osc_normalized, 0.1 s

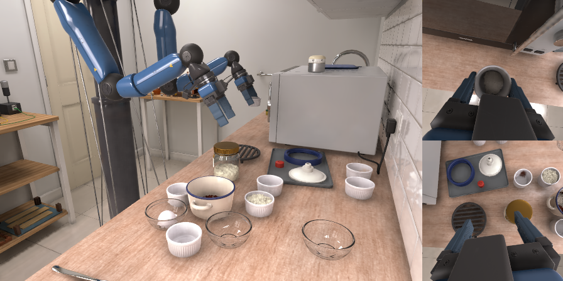R 600 42 172, 44 25 -86, 50 -87 0, 94. L 376 469 143, 47 17 -86, 34 -94 0, 71. Base. Camera 1214 -620 391, -69 66 -31, 70 72 -2

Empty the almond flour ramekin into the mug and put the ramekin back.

[0.000, 0.000, 0.000, 0.000, 0.000, 0.000, -1.00, -0.007, -0.002, 0.018, 0.000, 0.000, 0.000, -0.30, 0.000, 0.000, 0.000]
